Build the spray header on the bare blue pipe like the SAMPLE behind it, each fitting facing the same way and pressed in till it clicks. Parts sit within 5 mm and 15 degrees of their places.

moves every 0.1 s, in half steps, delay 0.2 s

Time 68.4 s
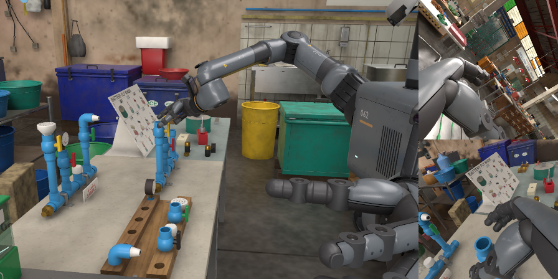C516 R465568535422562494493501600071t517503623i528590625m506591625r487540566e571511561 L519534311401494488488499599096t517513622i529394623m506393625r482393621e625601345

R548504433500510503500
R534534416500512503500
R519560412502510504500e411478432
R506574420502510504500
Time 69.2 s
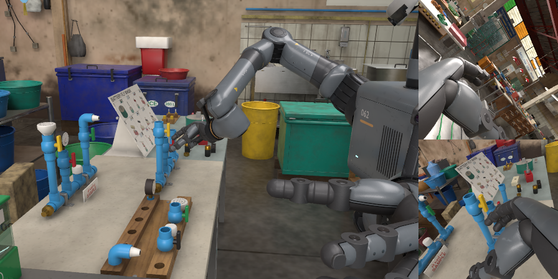C516 R475586507419558505506500600071t517503623i528590625m506591625r487540566e547510541 L519534311401493488488499599096t517513622i529394623m506393625r482393621e626601345

R480574474500502500500
R485552484500502500500
R492526493 L502498501
R498508496
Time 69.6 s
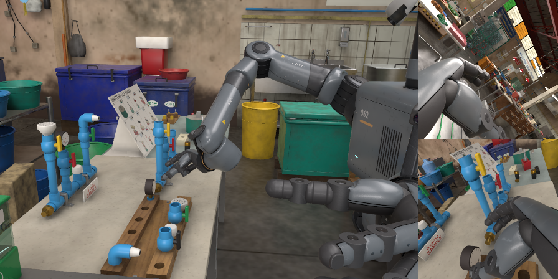C516 R471603501419558507509500600071t517503623i528590625m506591625r487540566e537521530 L519534311401494488488499599096t517513622i529394623m506393625r482393621e626601345

hold
R500498500
L501500498
hold
hold
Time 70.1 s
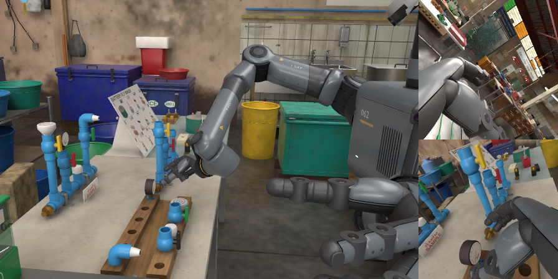C516 R471604501419558507509500600071t517503623i528590625m506591625r487540566e536521530 L519534311401493488488499599096t517513622i529394623m506393625r482393621e626601345

R499498502
hold
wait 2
R486510501503498500500t500506500i500496500m500495500
R470520500
